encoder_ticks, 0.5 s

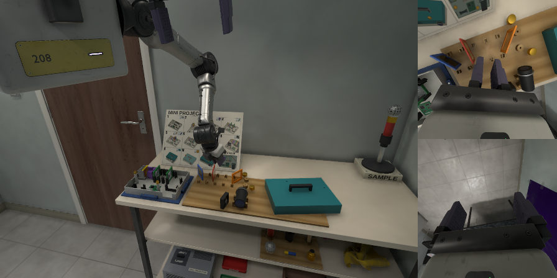R joints 100 14 -81 104 -81 91 -23, 437 51 651, 5 14 -99, 91 40 11, 94. L joints -4 66 -62 109 12 -72 -29, 185 459 133, 5 46 -89, 99 -10 0, 18. Torso joints 692. Base. Camera 702 -264 640, -56 72 -41, 80 60 -4
3182,2207,1126,3229,1122,3080,1791,94,2001,2797,1347,3289,2184,1230,1715,18,692,0,0,2048

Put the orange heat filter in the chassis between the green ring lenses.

3182,2207,1126,3229,1122,3080,1791,94,2069,2776,1348,3156,2213,1333,1566,18,692,0,0,2048
